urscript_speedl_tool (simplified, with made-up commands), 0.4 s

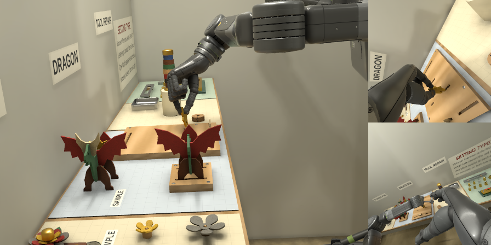R 281 -43 1263, -27 45 -85, -93 9 35, 96, tips 15 -12 123, 21 106 124, 4 106 125, -13 107 122, -28 104 102. L -18 268 1044, -4 89 -45, 100 1 -7, 0, tips 15 -41 124, 18 -54 126, 6 -44 68, -10 -40 60, -21 -40 55. Base. Camera 325, -2 28 96, 100 6 0

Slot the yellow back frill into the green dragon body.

right: speedl(in_tool([0.001, -0.001, 0.002, 0.00, 0.00, 0.00]), a=5)
right: rq_move(0)
right: set_thumb([0.000, 0.000, 0.000])
right: set_index([0.000, 0.000, 0.000])
right: set_middle([0.000, 0.000, 0.000])
right: set_ring([0.000, 0.000, 0.000])
right: set_little([0.000, 0.000, 0.000])
left: speedl(in_tool([-0.190, 0.025, 0.001, 0.48, 0.05, 0.87]), a=5)
left: rq_move(255)
left: set_thumb([0.000, 0.000, 0.000])
left: set_index([0.000, 0.000, 0.000])
left: set_middle([0.000, 0.000, -0.008])
left: set_ring([0.000, -0.002, -0.005])
left: set_little([-0.001, -0.002, -0.005])
set_base([0.000, 0.000, 0.000])
